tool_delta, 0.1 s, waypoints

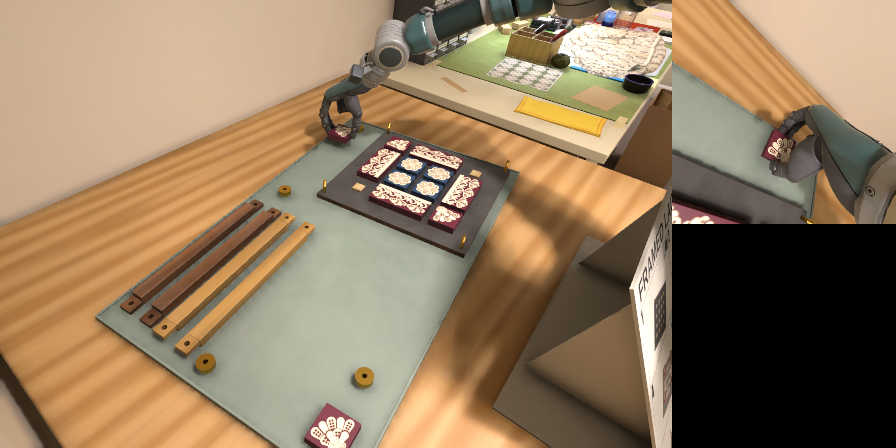R 29 477 863, 5 100 -4, -84 6 54, 44, tips 15 18 124, 24 76 125, 6 77 125, -10 41 58, -21 39 53. Base. Camera 522, 2 66 75, 100 -3 0

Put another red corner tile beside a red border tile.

R520479471500500500486t500512498i500493499m500493498r500500499l500500499 B500500500
